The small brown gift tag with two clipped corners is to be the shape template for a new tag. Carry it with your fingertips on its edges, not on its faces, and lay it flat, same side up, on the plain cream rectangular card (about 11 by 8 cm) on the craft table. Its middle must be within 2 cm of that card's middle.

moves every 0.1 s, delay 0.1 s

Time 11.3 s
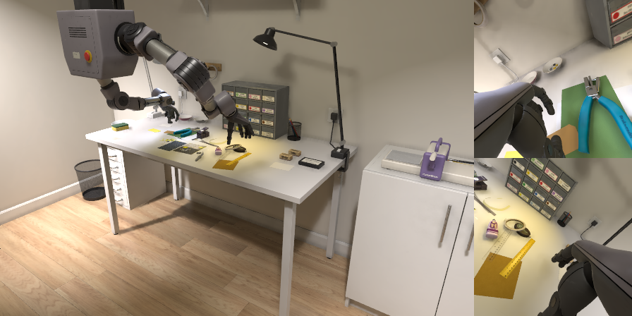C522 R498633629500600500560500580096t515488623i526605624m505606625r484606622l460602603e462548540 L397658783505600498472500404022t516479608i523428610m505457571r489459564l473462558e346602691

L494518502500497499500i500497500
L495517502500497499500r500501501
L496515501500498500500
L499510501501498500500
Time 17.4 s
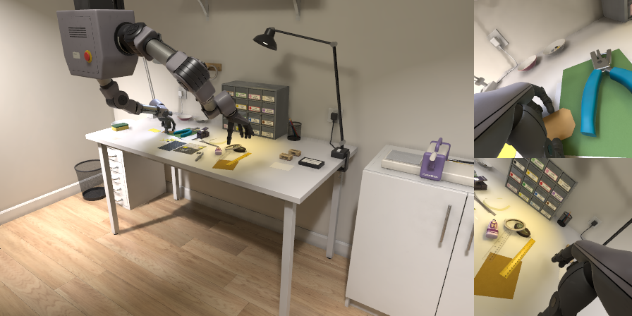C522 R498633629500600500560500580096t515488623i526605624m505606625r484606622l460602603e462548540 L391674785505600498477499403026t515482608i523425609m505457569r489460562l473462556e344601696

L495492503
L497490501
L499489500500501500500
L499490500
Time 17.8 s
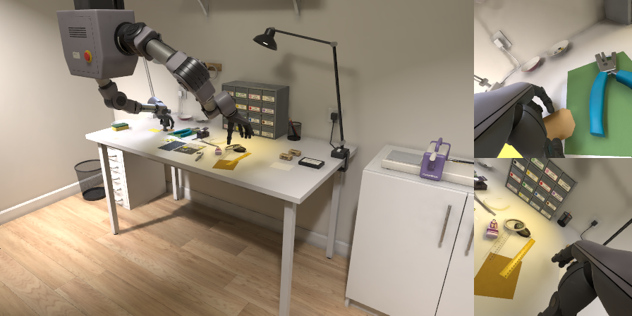C522 R498633629500600500560500580096t515488623i526605624m505606625r484606622l460602603e462548540 L389670786505600498477499403026t515482608i523425610m505457569r489460562l473462556e342602695

L499494501
hold
hold
hold
L506479498500502500500
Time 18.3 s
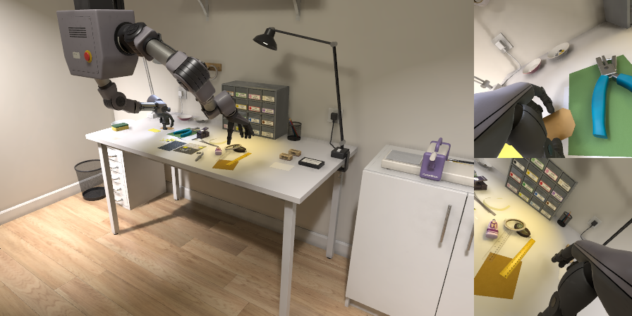C522 R498633629500600500560500580096t515488623i526605624m505606625r484606622l460602603e462548540 L388668786505600498476499403026t515482608i523425610m505457569r489460562l473462556e341602695

L514460495500503500500
L525463491500504499500
L530477489500504499500
L521489493
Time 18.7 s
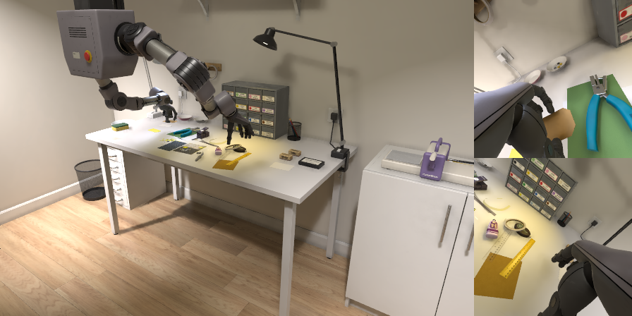C522 R498633629500600500560500580096t515488623i526605624m505606625r484606622l460602603e462548540 L396655784505600498472500404026t515482608i523425610m505457569r489460562l473462556e344602692

hold
hold
hold
B500499500
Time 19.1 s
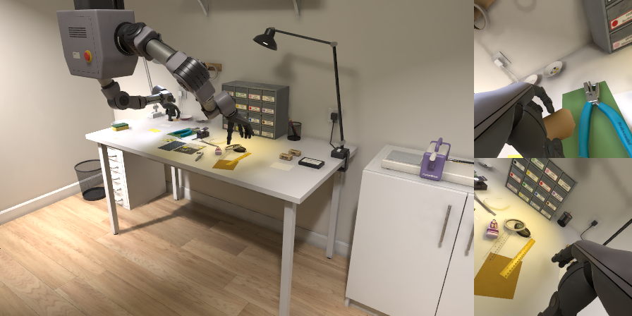C522 R498633629500600500560500580096t515488623i526605624m505606625r484606622l460602603e462548540 L399653783505600498471500404026t515482608i523425610m505457569r489460562l473462556e347601691

L500500500 B500496500
B499492500
B499486499
B499479498
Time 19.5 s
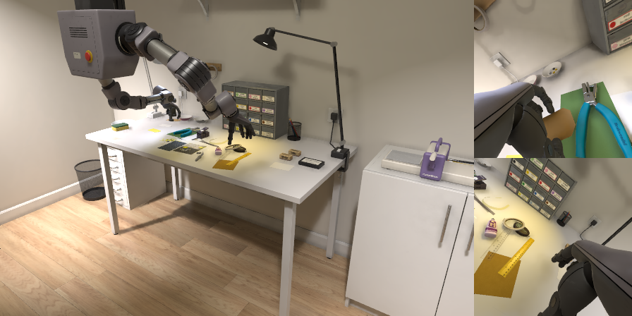C522 R500634627500600500561500580096t515488623i526605624m505606625r484606622l460602603e464548537 L402653781505600498471500404026t515482608i523425610m505457569r489460562l473462556e350601689

B498473498
B498468498
B497463498
B497458498
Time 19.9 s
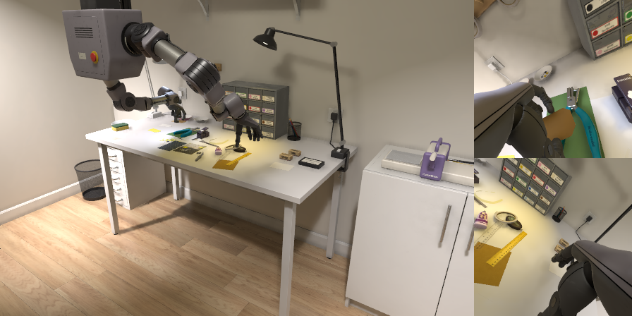C522 R509634619500600500561500579096t515488623i526605624m505606625r484606622l460602603e471548531 L411653773505600498470500405026t515482608i523425610m505457569r489460562l473462556e357601683

B497454497
L500500500 B497449496
B496445496
B495441497
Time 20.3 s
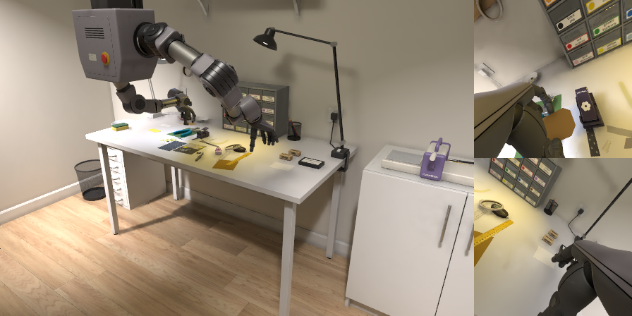C522 R525633603500600500562500579096t515488623i526605624m505606625r484606622l460602603e486548516 L429653758506600498469500405026t515482608i523425610m505457569r489460562l473462556e373601669

B495437497
B496435496
B495432495
B495429495
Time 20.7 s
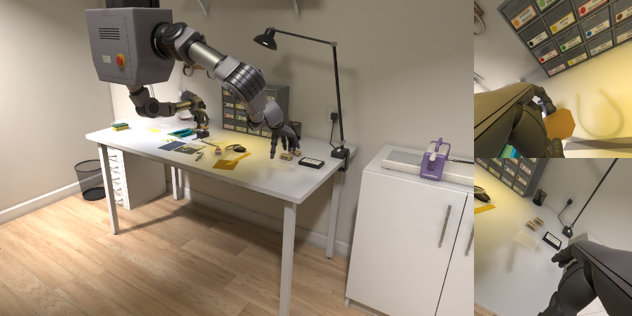C522 R548634580500600500563500578096t515488623i526605624m505606625r484606622l460602603e510548491 L454653736505600498468500405026t515482608i523425610m505457569r489460562l473462556e400601646

B495429496
B495429496
B495427495
B495427495
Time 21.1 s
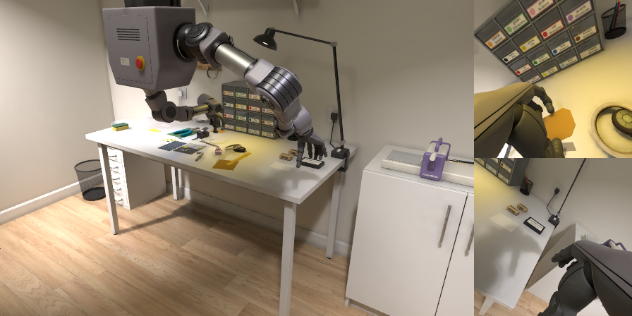C522 R572634556500600500564500577096t515488623i526605624m505606625r484606622l460602603e532548468 L480653714505600498467500406026t515482608i523425610m505457569r489460562l473462556e424601624

B495429496
B494428496
B494429495
B495432495
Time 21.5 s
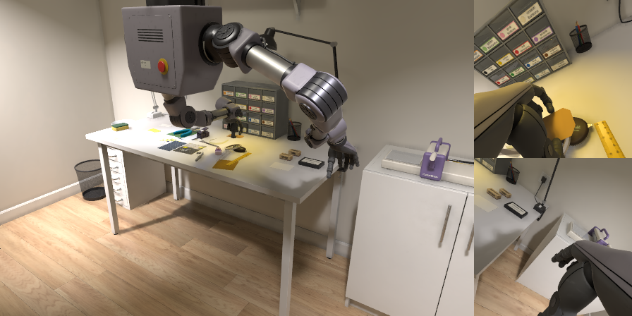C522 R595633532500600500565500576096t515488623i526605624m505606625r484606622l460602603e553548444 L505654690506600498465500406026t515482608i523425610m505457569r489460562l473462556e448601602

B496435496
B496438497
B496441496
B496444496
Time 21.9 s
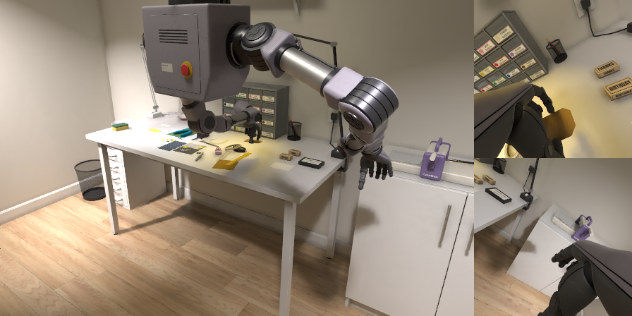C522 R612633513500600500566500575096t515488623i526605624m505606625r484606622l460602603e568548429 L524653673505600498464500407026t515482608i523425610m505457569r489460562l473462556e463601588

B496449497
B496452497
B497458497
B498463498
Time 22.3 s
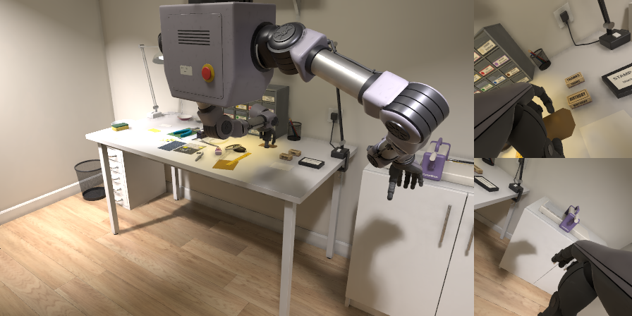C522 R628633496500600500567500575096t515488623i526605624m505606625r484606622l460602603e583548411 L541654656505600498463500407026t515482608i523425610m505457569r489460562l473462556e480601571

B498468498
B498473498
B498479499
B499485499
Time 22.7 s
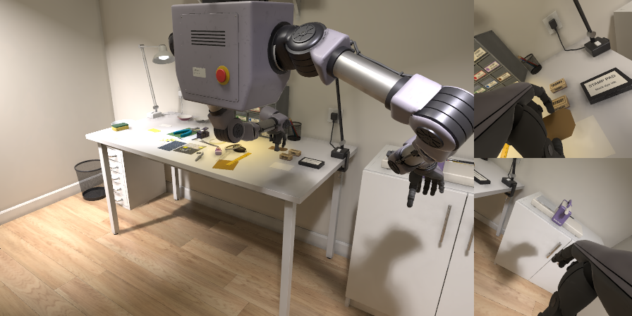C522 R637633485500600500567500574096t515488623i526605624m505606625r484606622l460602603e592548400 L552654646505600498463500407026t515482608i523425610m505457569r489460562l473462556e491601561

B500491499
hold
hold
hold
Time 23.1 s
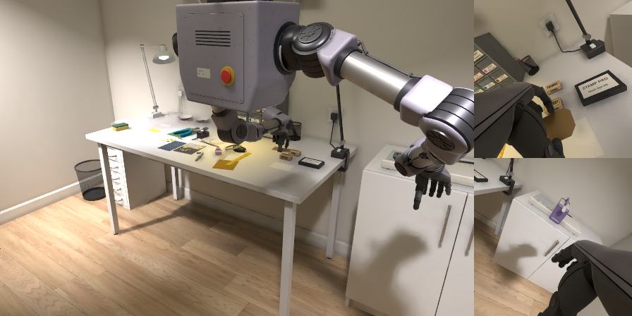C522 R639633483500600500567500574096t515488623i526605624m505606625r484606622l460602603e595548397 L554653644505600498463500407026t515482608i523425610m505457569r489460562l473462556e494601558

hold
hold
hold
L500502500
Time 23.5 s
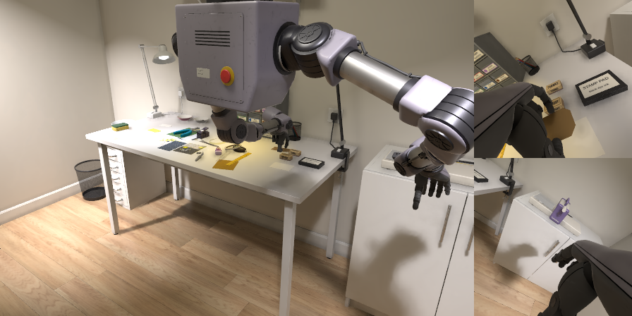C522 R639633483500600500567500574096t515488623i526605624m505606625r484606622l460602603e595548397 L554653644505600498463500407026t515482608i523425610m505457569r489460562l473462556e494601558

L501514498
L503528497
L503537497
L502538498
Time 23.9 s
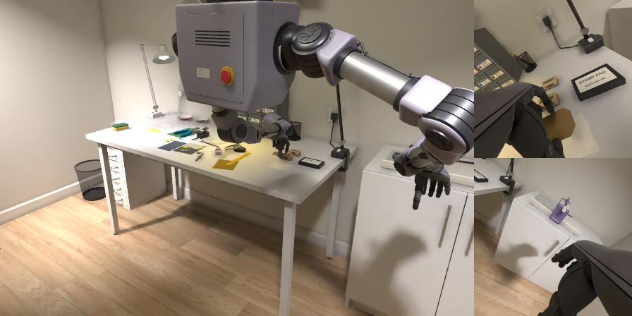C522 R639633483500600500567500574096t515488623i526605624m505606625r484606622l460602603e595548397 L555662644505600497463500407026t515482608i523425610m505457569r489460562l473462556e495601558

L500533499
L500522500501500500500
L500513500
L500507499
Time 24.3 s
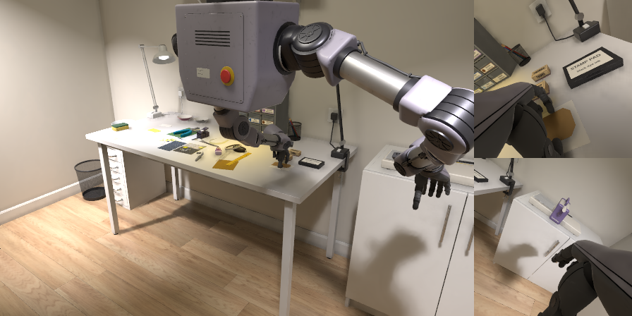C522 R639633483500600500567500574096t515488623i526605624m505606625r484606622l460602603e595548397 L555674643505600498462500407026t515482608i523425610m505457569r489460562l473462556e496599561

hold
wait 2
L500500500t500499500i500501500
L500499500t500501500i500501500
Li500499500
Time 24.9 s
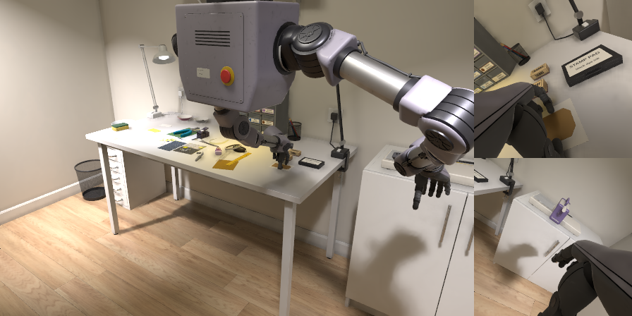C522 R639633483500600500567500574096t515488623i526605624m505606625r484606622l460602603e595548397 L555675643505600498462500407026t515482608i523426609m505457569r489460562l473462556e497599562

L500498500
L500494500t500502500i500497500m500500501r500500501l500500501
L500489500t500503500m500500503r500500502l500500502
L500477500t500502500m500500504r500500503l500501503
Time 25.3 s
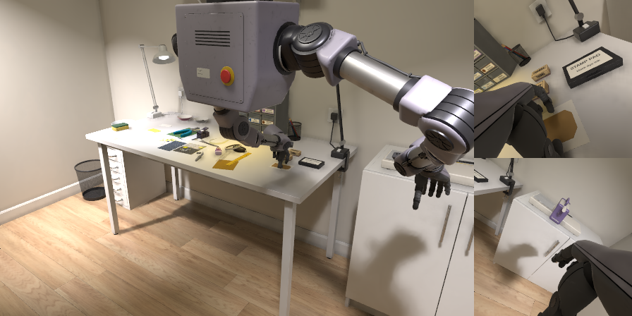C522 R639633483500600500567500574096t515488623i526605624m505606625r484606622l460602603e595548397 L555673643505600498462500407028t515483608i524424609m505457570r489460562l473462556e496599561

L501466500r500500503
L501462500m500500502
L500465500l500500501
L500471500
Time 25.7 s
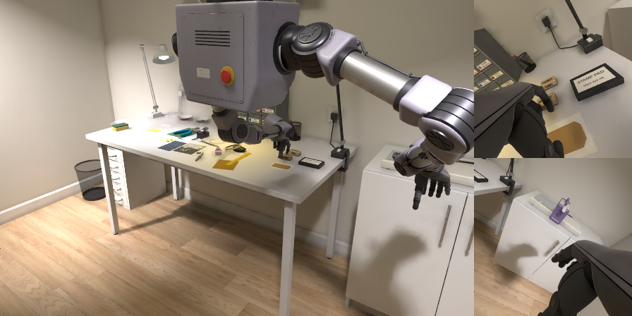C522 R639633483500600500567500574096t515488623i526605624m505606625r484606622l460602603e595548397 L555657643505600499463501407030t515485608i524423609m505457574r489460566l473463559e495601557

L501480500
L501490500
hold
hold
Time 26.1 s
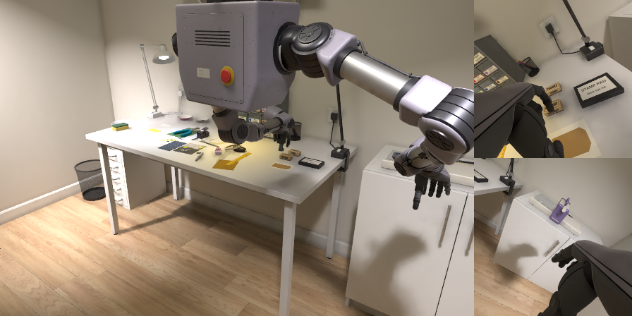C522 R639633483500600500567500574096t515488623i526605624m505606625r484606622l460602603e595548397 L555652643505600498463500407030t515485608i524423609m505457574r489460566l473462559e495601556

hold
hold
hold
hold
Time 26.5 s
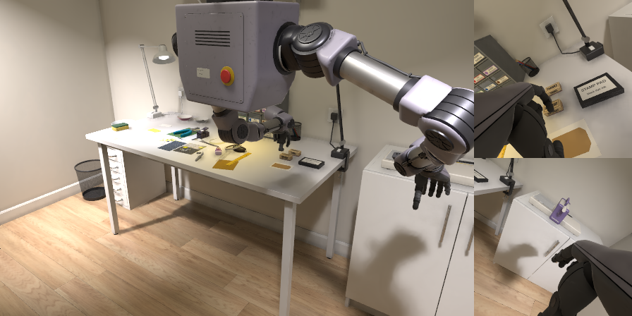C522 R639633483500600500567500574096t515488623i526605624m505606625r484606622l460602603e595548397 L555652643505600498463500407030t515485608i524423609m505457574r489460566l473462559e495601556

hold
hold
hold
hold
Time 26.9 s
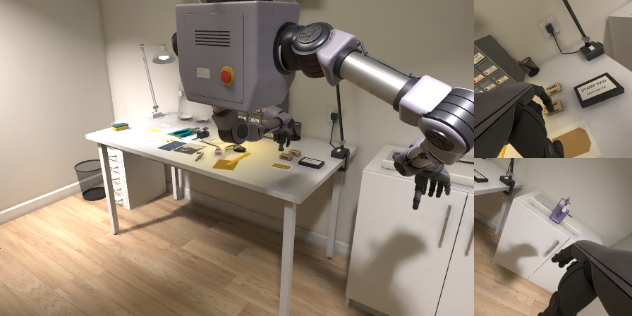C522 R639633483500600500567500574096t515488623i526605624m505606625r484606622l460602603e595548397 L555652643505600498463500407030t515485608i524423609m505457574r489460566l473462559e495601556

done
